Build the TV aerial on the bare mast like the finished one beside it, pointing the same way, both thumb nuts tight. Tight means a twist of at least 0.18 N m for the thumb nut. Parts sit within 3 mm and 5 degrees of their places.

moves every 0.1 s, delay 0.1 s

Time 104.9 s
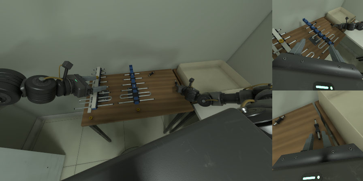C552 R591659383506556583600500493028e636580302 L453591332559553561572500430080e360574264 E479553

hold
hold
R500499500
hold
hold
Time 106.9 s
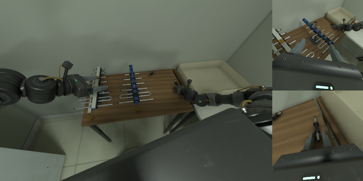C552 R592667388500556583600500499028e633585303 L454591332559553561572500430080e360574264 E479553

hold
hold
hold
hold
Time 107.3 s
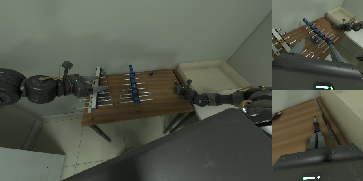C552 R592667388500556583600500499006e633585303 L453591332559553561572500430080e360574264 E479553

hold
R496486500500496500500
R491473501500491500500
R480462504500486500500
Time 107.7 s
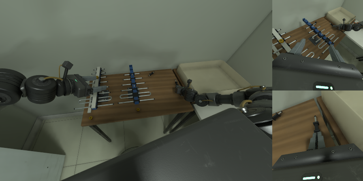C552 R591665388499556583600500501005e633584302 L453591332559553561572500430080e360574264 E479553

R468462507500482500500
R458463510500480500500
R453468512500479500500
R450470514500479500500
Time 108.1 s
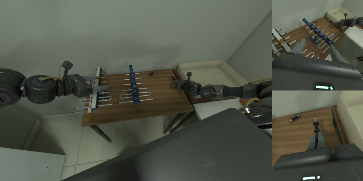C552 R580650391480556581597500524006e637575304 L453591332559553561572500430080e360574265 E479553

R449471515500479500500
R450472516500480501500
R451474516500480501500
R452475516500479500500
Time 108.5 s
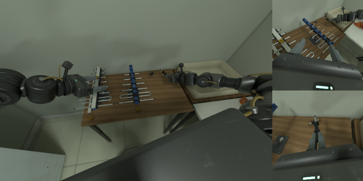C552 R559639397458555572586500551006e633574309 L453591332559553561572500430080e360574264 E479553

R455477516500479500500
R458479514500480500500e478499526
R462481512500480500500
R466484510500480500500
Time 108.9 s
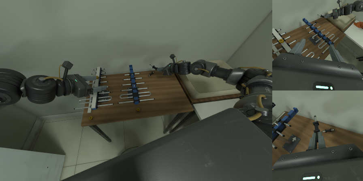C552 R541629403439555557568500573006e625575319 L454591332559553561572500430080e360574264 E479553

R468487508500479500500
R469490506500480500500
R469491505500480500500
R467494503500480500500
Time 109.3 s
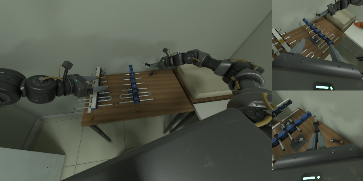C552 R527624407425555537544500590006e614574330 L453591332559553561572500430080e360574264 E479553

R465495502500480499500
R460498500500480499500
R457500498499480499500
R457506496499480499500
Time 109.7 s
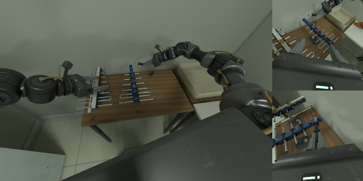C552 R513622408418555515517500599006e598571341 L453591332559553561572500430080e360574264 E479553

R462510496500482499500
R472514496501486500500
R484515496501490500500
R494510498500495500500
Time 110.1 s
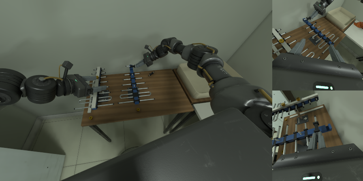C552 R498625406417556493492500600006e574567350 L454591332559553561572500430080e360574264 E479553

R499504499500498500500
R501500500
hold
hold
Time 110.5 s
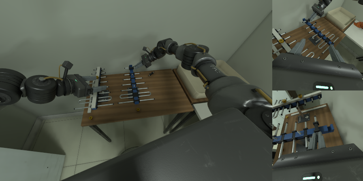C552 R496628406418556489487500599006e567567350 L453591332559553561572500430080e360574264 E479553

hold
R500500500499500499500
R500501500498500498500
hold
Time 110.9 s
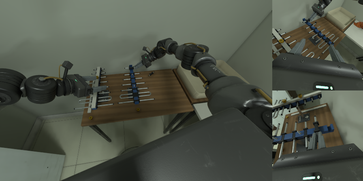C552 R496628406418557489487501599006e567567351 L453591332559553561572500430080e360574264 E479553

R500500499498500499500
R500500499498500498500
R500500499498500498500
hold
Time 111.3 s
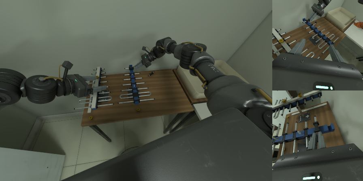C552 R496628406420558487487504599006e565566351 L453591332559553561572500430080e360574264 E479553

R500502500499500499500
R500504500
R500505500
R500506500
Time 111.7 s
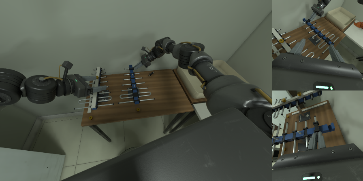C552 R496629405420559486487505599006e563566351 L454591332559553561572500430080e360574264 E479553

R500506500
R499506499
R499507500
R499497501
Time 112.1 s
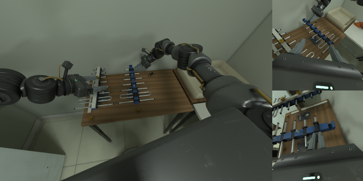C552 R496632405420559486487505599006e562567351 L454591332559553561572500430080e360574265 E479553

hold
hold
hold
hold
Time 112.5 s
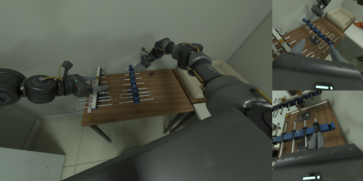C552 R496630406420559486487505599004e562566351 L454591332560553561572500430080e360574265 E479553

R500500500
hold
hold
hold
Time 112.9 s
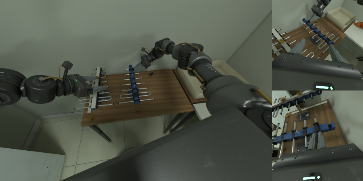C552 R496630405420559486487505599007e562566351 L454591332560553561572500430080e360574264 E479553

hold
hold
R500499500
R500498500
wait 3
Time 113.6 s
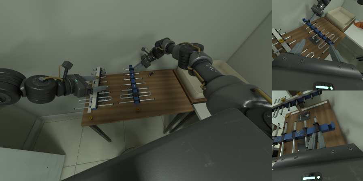C552 R496630405420559487487505599007e562566351 L454591332560553561572500430080e360574264 E479553

hold
R500500500499500500500
R500499500498499501500
R499499500497499501500
R499499500497500501500
R499500500497500500500
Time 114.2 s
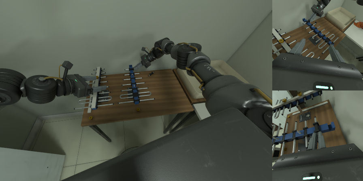C552 R496630405420558484486508599007e560566351 L453591332559553561572500430080e360574264 E479553

R500500499498500501500
R500502500
R500504500
R500506500
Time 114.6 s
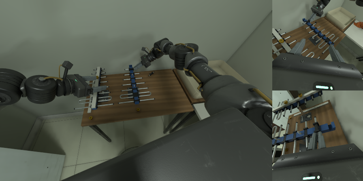C552 R496630405419557483486510599007e557567351 L454591332560553561572500430080e360574264 E479553

R500506500
R500506500
R500505500
R500503500
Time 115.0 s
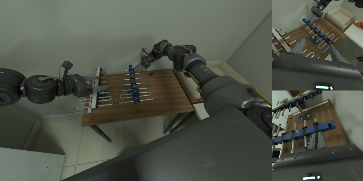C552 R496633405419557483486510599007e556569351 L454591332560553561572500430080e360574264 E479553

hold
hold
R500501500499500499515
hold
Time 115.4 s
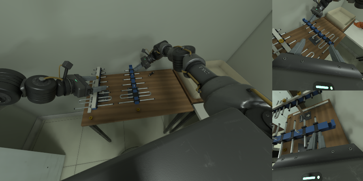C552 R496633406419556483486510599007e556569351 L454591332559553561572500430080e360574265 E479553

hold
hold
hold
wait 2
R504488501500503500500
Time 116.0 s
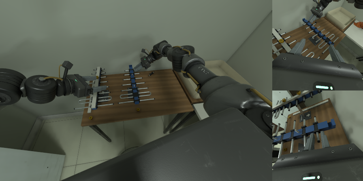C552 R496633405420557482486511598022e555569351 L453591332560553561572500430080e360574264 E479553

R509477503501506501536
R519475506502510501500
R527484507501513501500
R532494509502516500500
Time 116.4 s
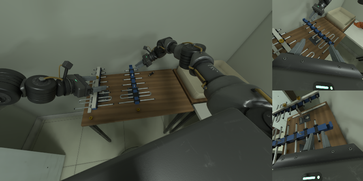C552 R499627407418556489494510599032e567566351 L454591332560552561571500430080e360574264 E480553

R533502510502518500500
R531508510502519501500
R529511510502520501500
R529513512503519501500
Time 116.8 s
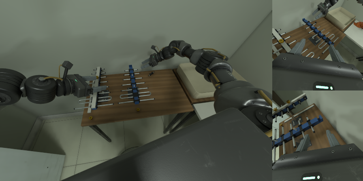C552 R512627411418556511518507598058e590573344 L453591332560553561571500430080e360574264 E479553

R531516515503519501500
R533521518502519500500
R533525519502519500500
R533529520503519500500
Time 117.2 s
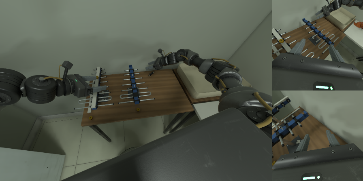C552 R524633416424555534544504590058e602581336 L453591332560553561571500430080e360574264 E479553

R532534519503519500500
R525538518502517500500
R516540516502515500500
R505534513502511499500
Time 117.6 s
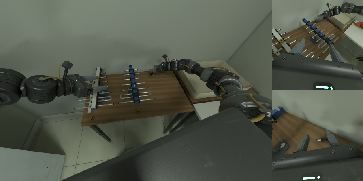C552 R537646424435554554565502576058e604589331 L453591332559553561572500430080e360574265 E479553

R497525510501507499500
R495514505
R498505501500502500500
R500500500
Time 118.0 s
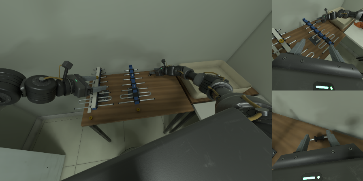C552 R538657428442553562573500568058e598595330 L454591332559553561572500430080e360574264 E479553

hold
hold
R497507503
R495513506
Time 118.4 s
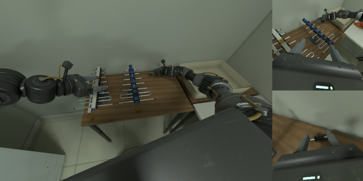C552 R537657429443553562574500568058e597596330 L453591332559553561572500430080e360574264 E479553

R493516508
R493515508
R494512505
R496508503
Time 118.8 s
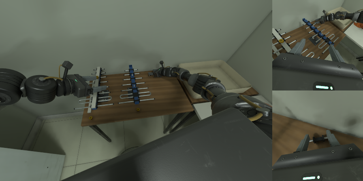C552 R535663431442553562574500568058e590598333 L454591332559553561572500430080e360574264 E479553

hold
hold
hold
R500500500500500500460
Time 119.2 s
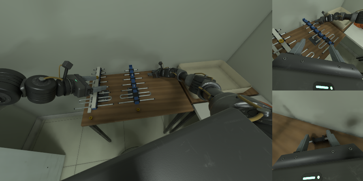C552 R534665432443553562574500568058e587599334 L454591332559553561572500430080e360574264 E479553

R500500500500500500460
R500500500500500500460
R500500500500500500460
R500500500500500500460
hold
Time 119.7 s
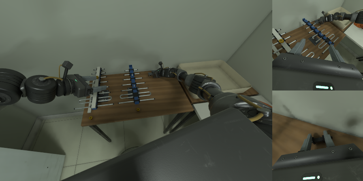C552 R534665432443553562574500568038e586599334 L454591332560553561572500430080e360574264 E479553

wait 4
R498486499500501500500
R496472498500503500500
R491459495501505500500e527492494
R484455492501505500500e522493494
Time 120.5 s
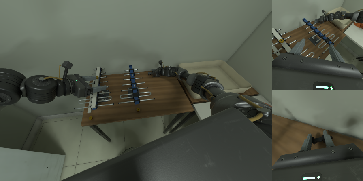C552 R534660432444553563575500566038e591597333 L454591332560553561572500430080e360574264 E479553

R478453490501506500500
R474455489500506501500
R470458488500507501500
R469460489501508501500
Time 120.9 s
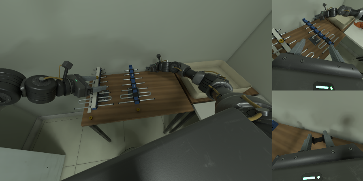C552 R525642428449552568580500560038e598594331 L453591332560553561571500430080e360574264 E479553

R465463488501510500500
R463466488501512500500
R460473489500514500500
R459480491500517500500
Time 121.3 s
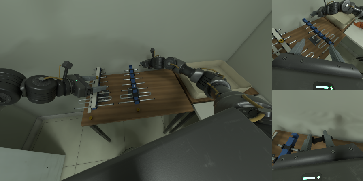C552 R511626423459551575588500548038e593593334 L453591332559553561572500430080e359574264 E479553

R460489493500518500500
R463494495499518500500
R467501498498516499500
R471506499499512499500
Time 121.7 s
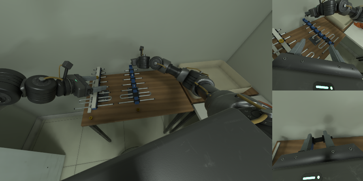C552 R496621421478552583597500526038e575596339 L454591332559553561572500430080e360574264 E479553

R480513499500507500500
R489517500500503500500
R497513500
hold
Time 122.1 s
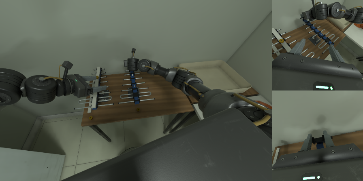C552 R487625421488553584599500514038e563596340 L454591332560553561572500430080e360574264 E480553

hold
hold
hold
hold
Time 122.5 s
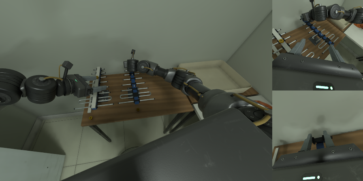C552 R486626420488553584599500514038e563596340 L454591332560553561572500430080e360574264 E479553

R500501499
R500503499
R500505500
R500506500
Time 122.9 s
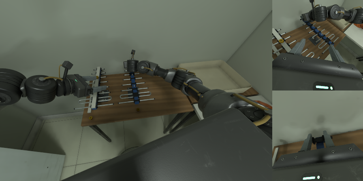C552 R486627420488553584599500514038e563596340 L453591332559553561572500430080e360574264 E479553

R500506500
R500506500
R500506500
R500506499
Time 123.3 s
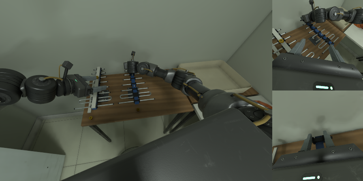C552 R487630420488553584599500514038e563596340 L454591332559553561572500430080e360574264 E479553

R500506499
R500504500
R500502500499500500500
hold
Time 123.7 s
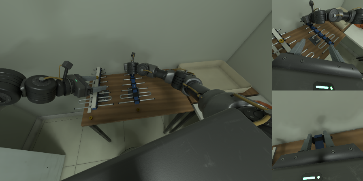C552 R486632420488553584599500514038e562596340 L454591332560553561572500430080e360574264 E479553

hold
hold
R501500500500500500516
hold
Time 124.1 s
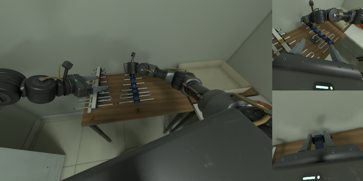C552 R486632420488554584599500514038e562597340 L454591332560553561572500430080e360574264 E479553

hold
hold
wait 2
R502489497501498500500 L487505494
R505479492501496500526 L473511487500500500464
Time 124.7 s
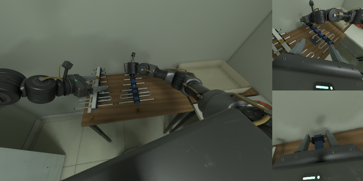C552 R487632420488554584599500514054e562597340 L454591332560553561572500430080e360574264 E479553

R513473482501493500500 L461517480501499499500
R522474473502489501500 L456521476501498499500
R531479467503487501500e556505485 L456525475501493499500
R536484465504485501500e562501481 L458527476501488499500
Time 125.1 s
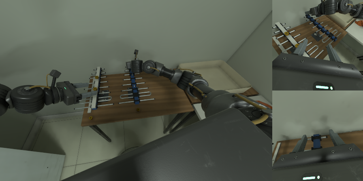C552 R492623414480552583597500524080e574597338 L440597325559552562573500431059e352578246 E479553

R536486463504484502500e564494479 L461531477501485499500
R535484463504484502500 L462534477501483500500
R534482462503483501500 L465539477501482500500
R534480462502483501500 L468543479501482499500
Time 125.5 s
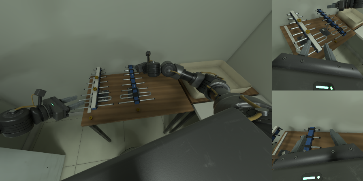C552 R505616399462547580590500543080e598595330 L423609316547550573584500446044e346582221 E479553

R534478463501483501500 L474546482501481499500
R534477464500483501500 L478548487501480500500
R535477465499484500500 L485547495501480500500e522539479
R535477465498484499500 L492546503501480500500e531552489
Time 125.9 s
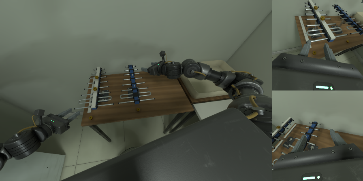C552 R519607384444545570578499563080e622582320 L412628309526549583595500470044e350589203 E479553

R536477465498485499500 L500545515500479500500e544566501
R536478465498486498500 L506544525500480500500e556572510
R537479464498487498500 L509539532500483500500e559566518
R538481463498488498500 L508535532501485500500e555553521
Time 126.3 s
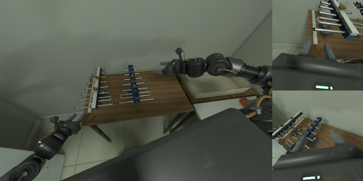C552 R533598370432547556563499577080e639562306 L410646313503549587600500497044e365612202 E480553

R538482463498489498500 L503527527501489500500e542535520
R537483462498490498500 L500520520501493500500
R534485462499490498500 L499510512
R532486465499491498500
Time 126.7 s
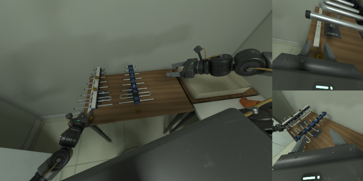C552 R548591355426551544551500586080e646536287 L411658323489549587599500513044e382628208 E479553

R527489472499493499500 L501499502500499500500
R521492479
R512496489500498500500e500490483
L500500501
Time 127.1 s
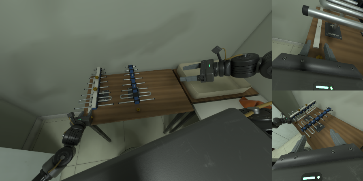C552 R560587343423553537543500590080e646520272 L412659325487548587599500514044e384629210 E479553

hold
hold
R500500500
L499503503
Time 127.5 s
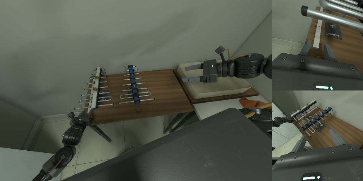C552 R561586342423553536542500591080e647520270 L412659325487548587599500515044e384629209 E479553

L498510508500501500500
L498515512
L498517512
L498514510
